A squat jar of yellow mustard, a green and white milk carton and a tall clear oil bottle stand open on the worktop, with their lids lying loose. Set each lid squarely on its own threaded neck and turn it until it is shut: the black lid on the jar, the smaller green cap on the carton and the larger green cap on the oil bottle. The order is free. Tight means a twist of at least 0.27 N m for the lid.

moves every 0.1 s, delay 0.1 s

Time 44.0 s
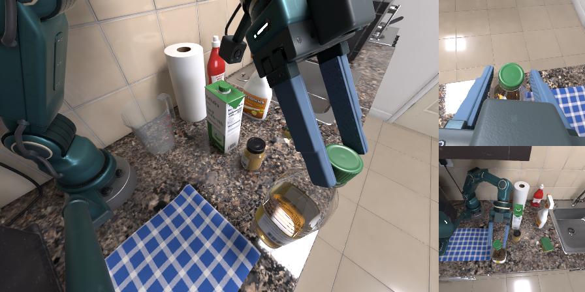C552 R532534265541571442419500442051

R501500501500470500500
R501500502500460500500
R500500502501456500500
R500500502500457500500
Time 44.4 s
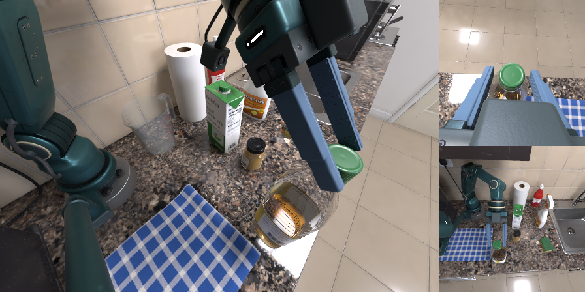C552 R533534265557571458441500419051

R500499502500460499500
R500499502499462499500
R501498502499464499500
R501498503499470499500
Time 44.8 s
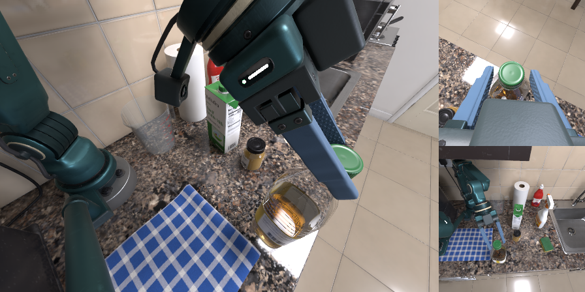C552 R533535265569571486479500402051

R501498503500479499500
R501498502500489499460
R501499501500495500460
R500500501500499500460
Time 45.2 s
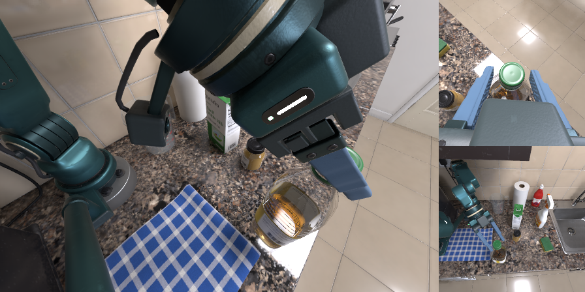C552 R533534266571571501502500400035

R500500500500500500490
R500501500500506500490
R500503499500516501490
R500504498500525501500
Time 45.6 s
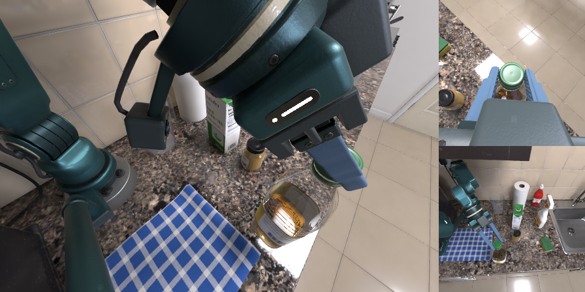C552 R533534266571571500499500400035

R500504498500532501500
R500504499500535501500
R500504499499539501500
R499504498499544500500
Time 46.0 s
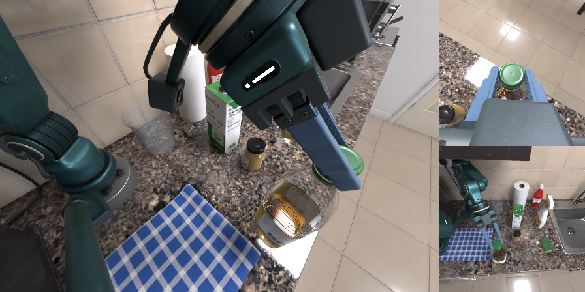C552 R533534265567571477467500405035

R499503497500546500500
R499502497500545500500
R498502498500536500500
R498502499499524500500
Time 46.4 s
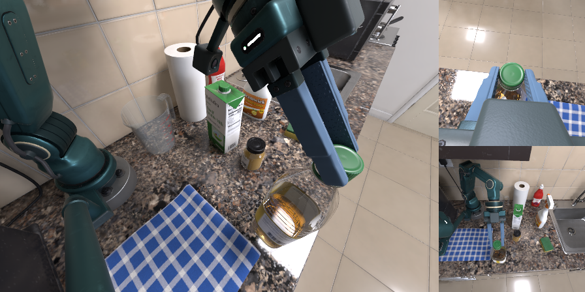C552 R533534265549571450429500430035

hold
hold
hold
hold
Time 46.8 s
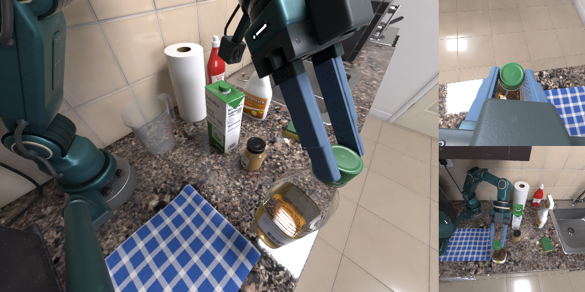C552 R532534265542570443419501441035

hold
R500501499
R500500499500500501516
hold
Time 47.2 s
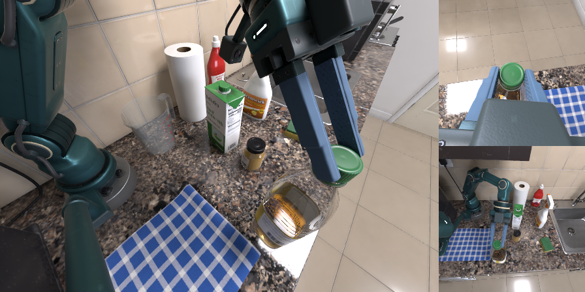C552 R532534265542570443419501442035

hold
hold
R500500500500499500500
R500500500500490500500
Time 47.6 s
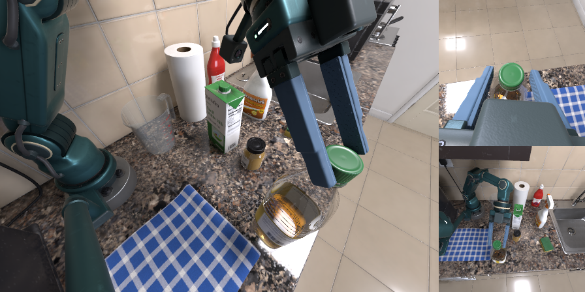C552 R532534265541571443419500442051

R501500501500479500500
R501500501500467500500
R501501503500458500500
R500500503500456500500
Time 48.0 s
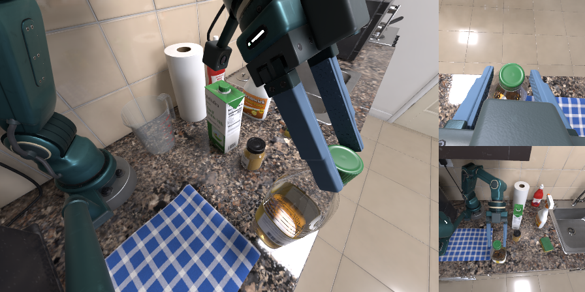C552 R533534265555571457439500421051

R500499503500458500500
R500499502500461499500
R501499501499463499500
R501498502499464499500
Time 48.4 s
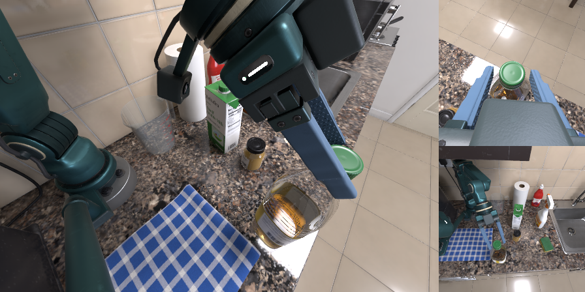C552 R533535265568571485477501403051

R501498502499472499500
R501498503499482499460
R501498502500491499460
R500500501500497500460
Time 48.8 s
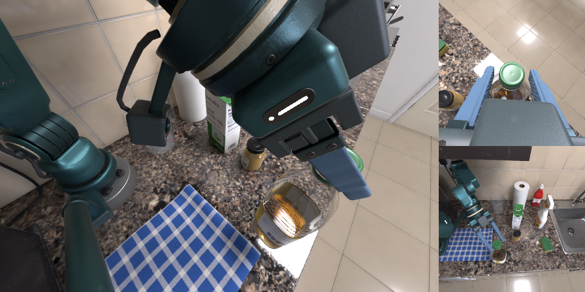C552 R533534266571571501502500400035

R500500501500499500490
R500500500500501500490
R500502500500509500490
R500503499500519500500
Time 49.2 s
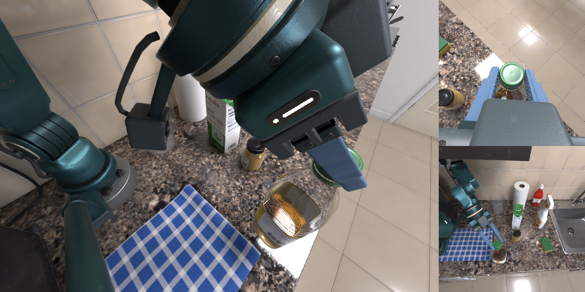C552 R533534266571571500500500400035

R500504499500528500500
R500504499500533500500
R500504499500535500500
R500504498500540501500
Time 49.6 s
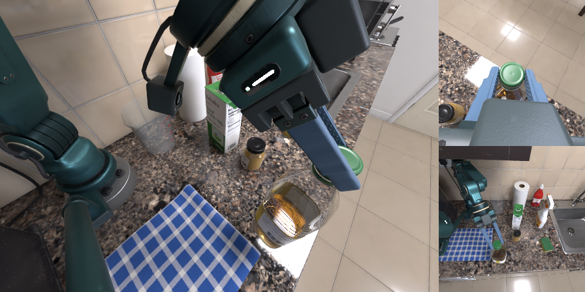C552 R533534265567571478469500405035

R499504498500545500500
R499503497500547500500
R499502497500544500500
R498501498500533500500
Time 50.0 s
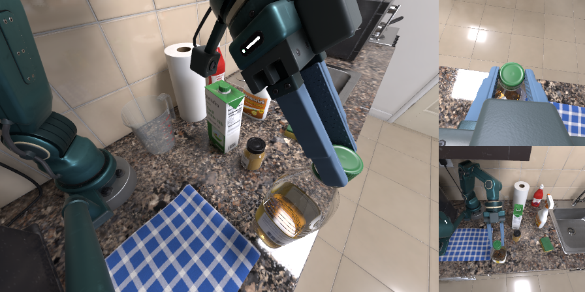C552 R533534265550571451430500429035

R498500499500520500516
hold
hold
hold
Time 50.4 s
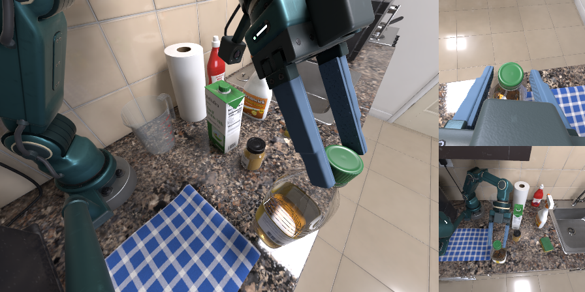C552 R532534265541571443419500442051

hold
R501500500500493500500
R501500501500482500500
R501500501500470500500
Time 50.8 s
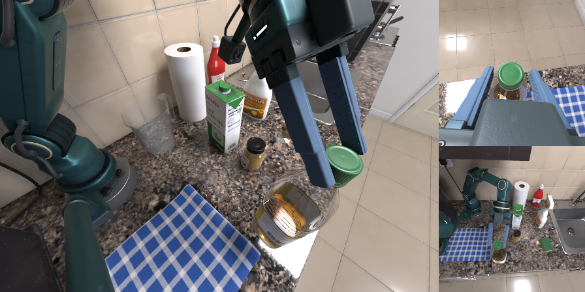C552 R533534265546571447425500434051

R501500502500460500500
R501500502500456500500
R500500502500457500500
R500499502500460499500
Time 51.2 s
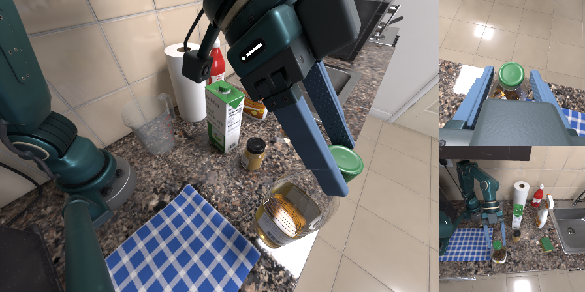C552 R533535265564572473461500408051

R500499502499463499500
R501498502499464499500
R501498503499469499500
hold
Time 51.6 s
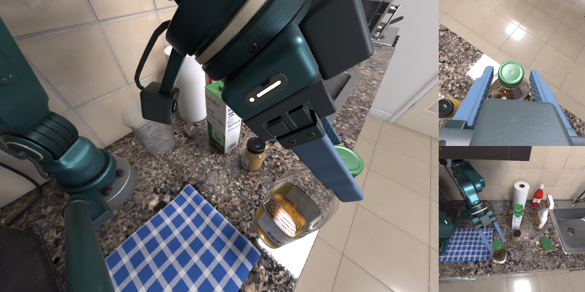C552 R533535266570571497496500400051

R501498503500489499460
R501499501500495499460
R500500500500498500464
R500500500
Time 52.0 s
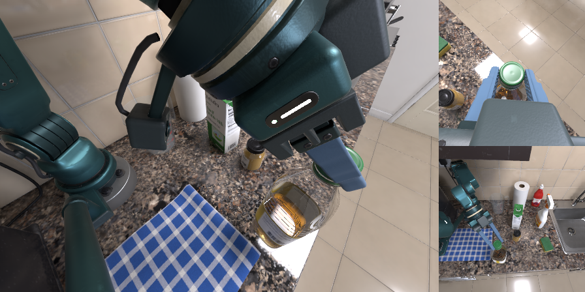C552 R533534266571571502502500400035

R500501500500504500500
R500503499500512500500
R500505499500521500500
R500506498500528500500
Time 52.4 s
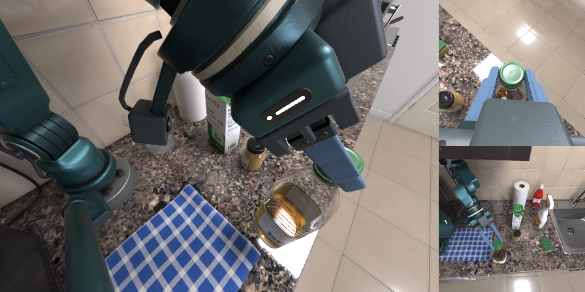C552 R533534266571571495493500400035

R500508499500532501500
R500509499500536501500
R500509499500538501500
R499509498500541501500
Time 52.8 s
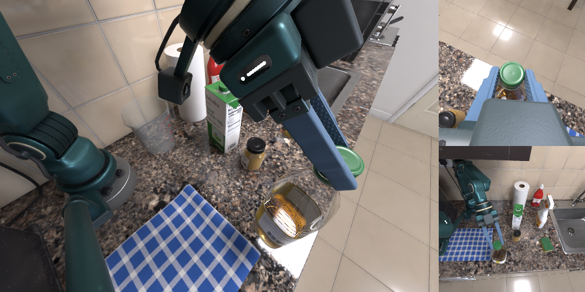C552 R533534265565570471458500409035

R499509497500541500500
R499509497500538500500
R498508497500533501500
R498505498
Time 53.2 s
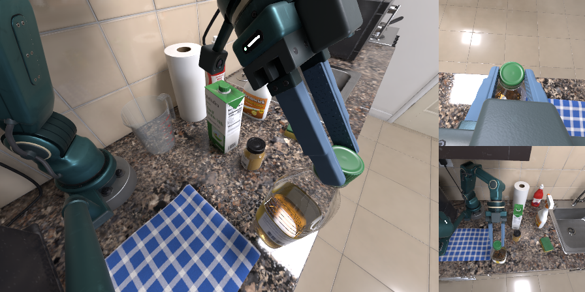C552 R533534265547570446424500435035

R498501499501510501500
R499500500501496501500
R500500501501486501500
R500500501500479501500
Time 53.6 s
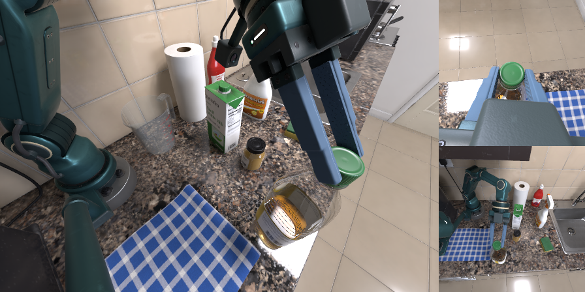C552 R533534265547570446424500435035

R500500502500477501500
R500502501
R500505500500493501500
R499507500500504501500
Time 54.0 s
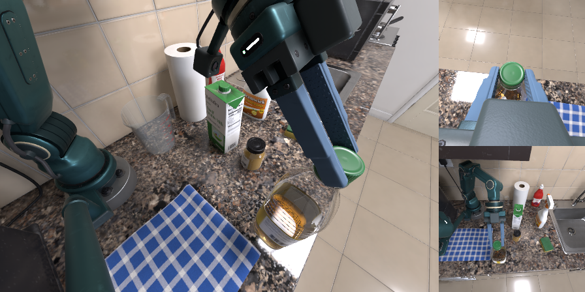C552 R533534265556570456438501422035

R499508499500511501500
R499509499500515501500
R499509499500517501500
R499509499501518501500
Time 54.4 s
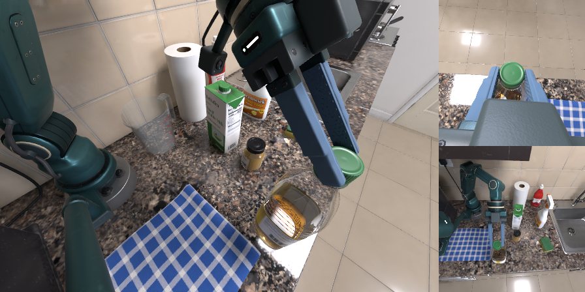C552 R533534265551570449429501429035

R499509499501518502500
R499509499501514502500
hold
hold
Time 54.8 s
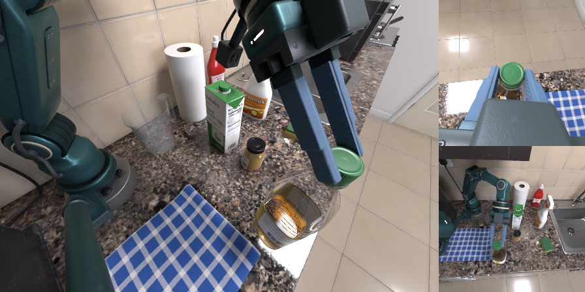C552 R533534265543569443420501440035

hold
hold
hold
R499505500501500502500
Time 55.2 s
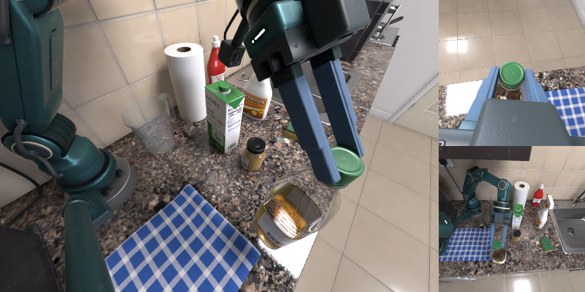C552 R533534265543569442419501441035

R499501500501497502500
R500500500501490502500
R500500500501483502500
R500500501500477501500
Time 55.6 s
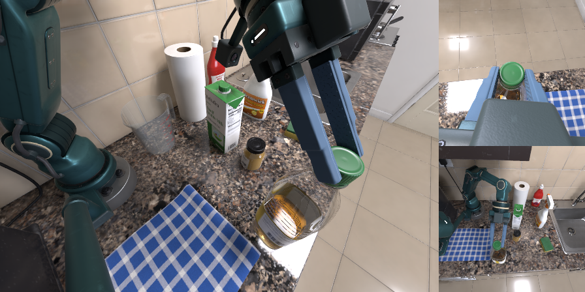C552 R533534265547570446424500435035

R500500502500477501500
R499503501
R499505500500495501500
R499507499500505501500
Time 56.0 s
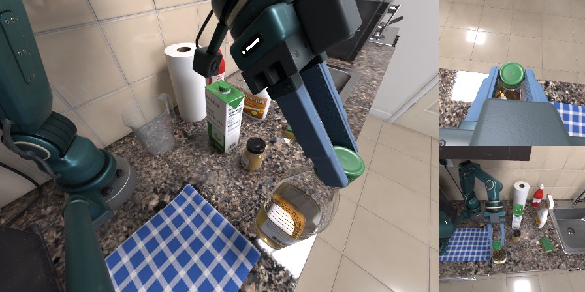C552 R533534265556570456438501422035

R499508499500512501500
R499509499500516501500
R499509499500517501500
R499509499501518502500
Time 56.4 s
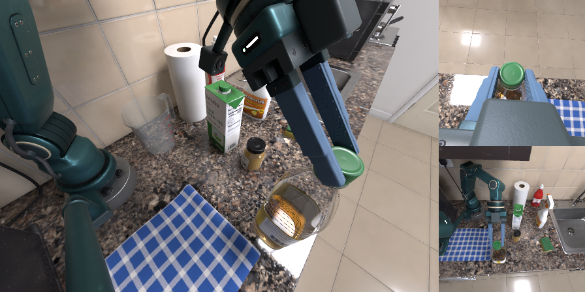C552 R533534265551569449429501430035

R499509499501517502500
R499509499501513502500
hold
hold
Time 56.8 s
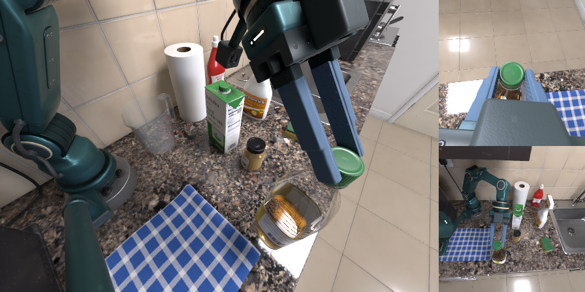C552 R533534265544569443420501440035

hold
hold
hold
R499505500
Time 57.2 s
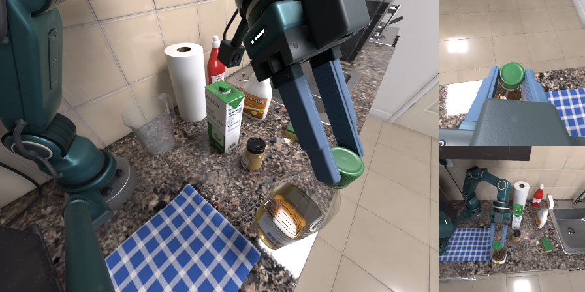C552 R533534265543569442420501440035

R499502500
R499501500
R499501500501502502519
hold
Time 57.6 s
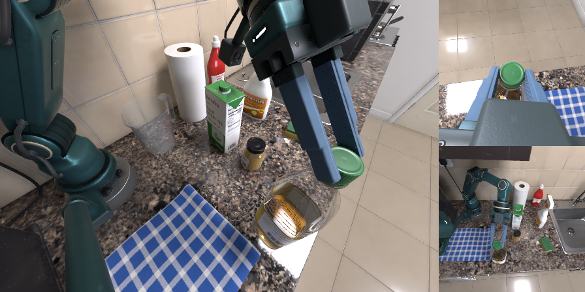C552 R533535265542570443419500441050

hold
hold
R499498500501500500500
R497496502506502498500
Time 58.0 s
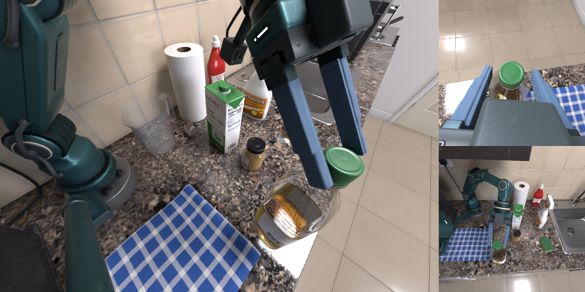C552 R532535265541571442418500442054

R495493503513504495500
R492494506525509492500
R489496509536513490507
R487500513542516490500
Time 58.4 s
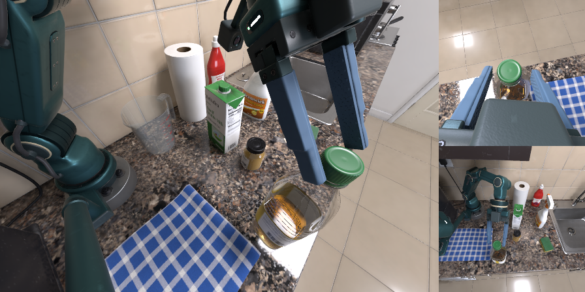C552 R530533266542581459414521453061

R487503516540516491518
R489504517524511493500
R492504517504504496503
R494500516481496499500
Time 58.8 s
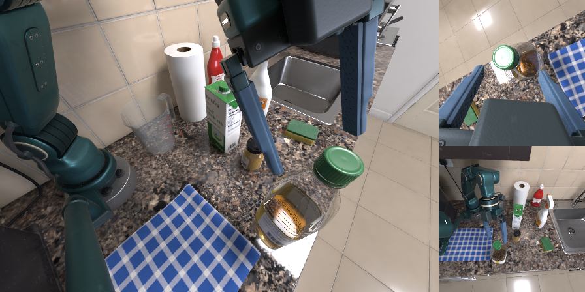C552 R527534271544586475412537470080

R495495514466489503500
R495489512457486505500
R496485511456486506500
R497485509463489506500
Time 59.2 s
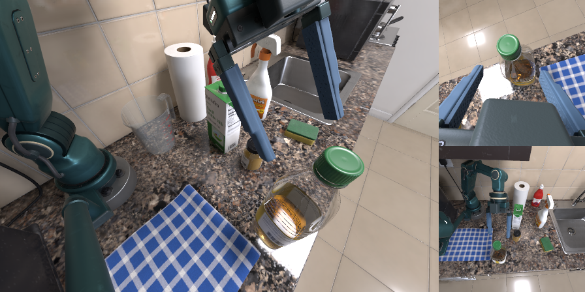C552 R525532275545573449416517449080

R497487507472493504500
R498491504483496503500
hold
hold
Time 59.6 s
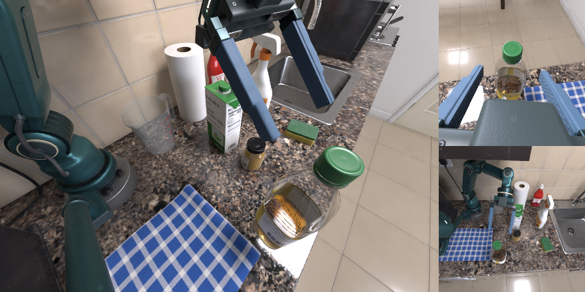C552 R524529276547561436419501442080

R500500500499500500500
hold
hold
hold
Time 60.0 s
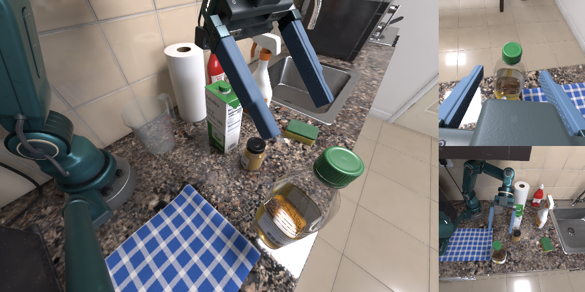C552 R524529276547560435419500442080

hold
hold
hold
hold
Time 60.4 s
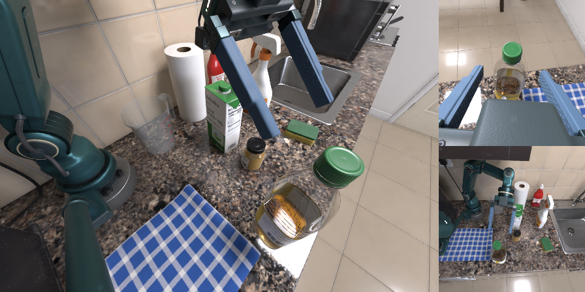C552 R524529276547560435419500442080

hold
hold
hold
hold
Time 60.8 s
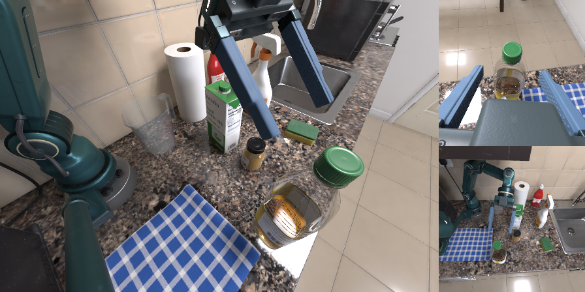C552 R524529276547560435419500442080

done
